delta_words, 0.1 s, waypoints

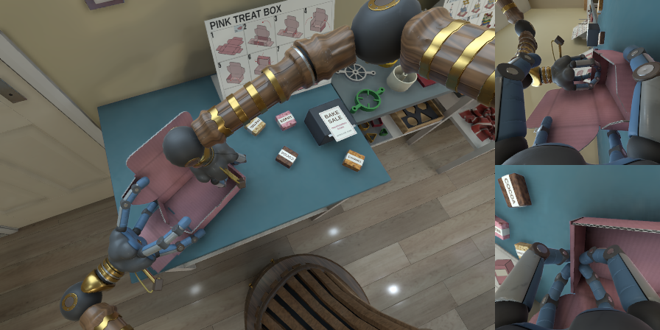R -56 715 295, 22 94 26, -97 24 -6, 16, tips 0 -21 173, 16 2 171, 2 15 171, -20 -1 173. L -183 645 140, 66 -5 75, 56 70 -45, 195, tips 0 115 176, 100 0 180, 0 -100 179, -115 -3 176. Base. Camera 763, 2 93 38, 100 -2 0

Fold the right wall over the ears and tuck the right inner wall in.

R down 6 tipaway 0 close 15t500508495i497493499m494496498r517502490 L right 0 tipaway 0 close 2t500498501i500500500m500501500r502503501 B500499500
